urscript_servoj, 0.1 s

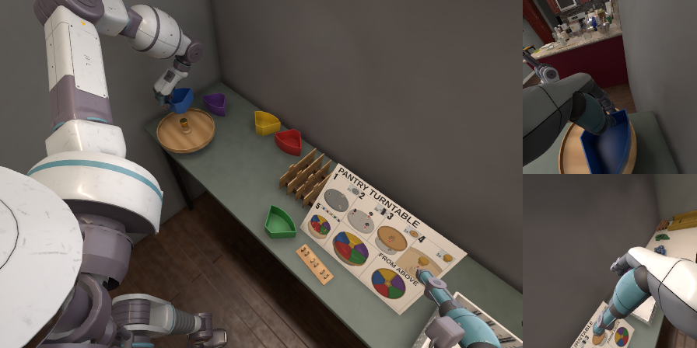R joints 73 38 -35 133 43 -93 113, 610 -45 586, 41 74 -54, 88 -48 1, 119, tips 21 -14 152, 30 130 154, 6 130 154. L joints 43 116 -88 83 118 -86 -165, -14 882 188, -22 16 -96, 60 80 0, 0, tips 21 -48 152, 32 -66 154, 8 -67 154. Torso joints 561. Base. Camera 303 -108 1024, 4 57 -82, 100 -9 -1
servoj([1.2665, 0.6591, -0.6060, 2.3221, 0.7485, -1.6209, 1.9710]) # right
rq_move(0) # right
set_thumb([0.021, -0.014, 0.152]) # right
set_index([0.030, 0.130, 0.154]) # right
set_middle([0.006, 0.130, 0.154]) # right
servoj([0.7539, 2.0222, -1.5436, 1.4526, 2.0625, -1.5088, -2.8799]) # left
rq_move(255) # left
set_thumb([0.021, -0.048, 0.152]) # left
set_index([0.032, -0.066, 0.154]) # left
set_middle([0.008, -0.067, 0.154]) # left
set_torso([0.561])
set_base([0.000, 0.000, 0.0000])

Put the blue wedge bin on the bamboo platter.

servoj([1.2672, 0.6581, -0.6069, 2.3219, 0.7479, -1.6217, 1.9713]) # right
set_middle([0.006, 0.130, 0.155]) # right
servoj([0.7520, 2.0142, -1.5491, 1.4400, 2.0705, -1.5131, -2.8711]) # left
set_thumb([0.025, -0.074, 0.141]) # left
set_index([0.030, -0.051, 0.148]) # left
set_middle([0.007, -0.054, 0.147]) # left
set_base([0.000, 0.000, -0.0001])
